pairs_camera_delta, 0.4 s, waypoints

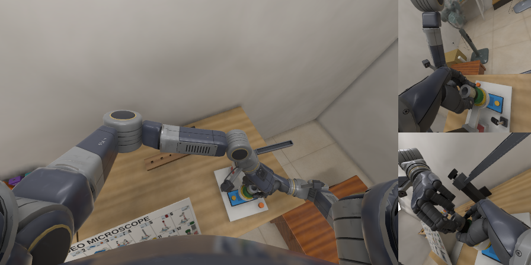R 195 208 654, -89 43 -14, -45 -79 42, 22, tips 15 20 125, 15 69 125, 7 45 63, -10 43 56, -22 42 51. L 192 195 626, 0 47 88, -85 -46 25, 31, tips 19 -24 124, 25 -71 126, 5 -70 126, -10 -42 57, -22 -41 51. Base. Head 0 60. Camera 853, 0 -49 -87

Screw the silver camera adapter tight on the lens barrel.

R: position x=+0 y=+0 z=+0 rotation rx=-0.1 ry=-0.1 rz=+0.0 grip=+13 thumb thumb_x=+0 thumb_y=-8 thumb_z=-1 index index_x=+0 index_y=+12 index_z=+0 middle middle_x=+0 middle_y=-2 middle_z=+8 ring ring_x=+1 ring_y=-3 ring_z=+6 little little_x=+0 little_y=-2 little_z=+5 | L: position x=-1 y=+1 z=-1 rotation rx=-0.1 ry=+0.2 rz=+0.4 grip=+18 thumb thumb_x=-3 thumb_y=+9 thumb_z=+0 index index_x=-1 index_y=-8 index_z=+0 middle middle_x=+1 middle_y=-11 middle_z=+0 ring ring_x=+0 ring_y=+1 ring_z=+6 little little_x=+0 little_y=+2 little_z=+4 | base forward=+0 left=+0 turn_left=+0.0 | head pan=+0.1 tilt=-0.1
